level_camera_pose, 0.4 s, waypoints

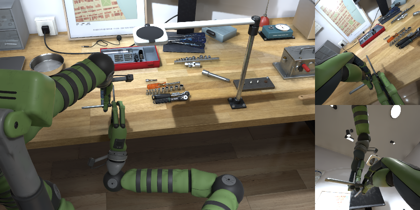R -145 723 813, -13 -31 94, 36 -90 -24, 5, tips 15 32 146, 23 54 144, 6 51 144. L -175 716 808, -9 100 -4, 16 -3 -99, 4, tips 14 -33 146, 23 -52 144, 6 -52 144. Camera 1628, 0 66 75, 100 0 0
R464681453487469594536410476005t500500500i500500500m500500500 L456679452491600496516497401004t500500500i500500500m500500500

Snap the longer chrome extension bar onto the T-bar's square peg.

R463681453487470594536410476000t505518499i497484493m500498499 L457679452492600496516497401000t504484499i498512495m500507496
